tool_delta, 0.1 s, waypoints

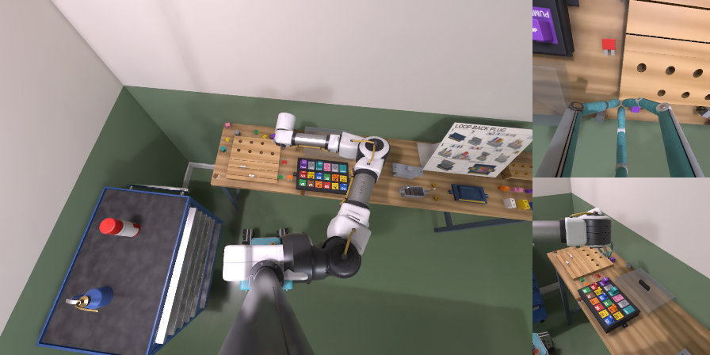R 83 1003 621, 0 96 29, -86 -15 49, 5, tips 0 -9 200, 8 5 199, -7 5 199. Base. Camera 1096, 0 93 36, 100 0 0

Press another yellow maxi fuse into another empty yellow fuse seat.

R488614543497496498501t500500499i501500500m499500500 B500500500
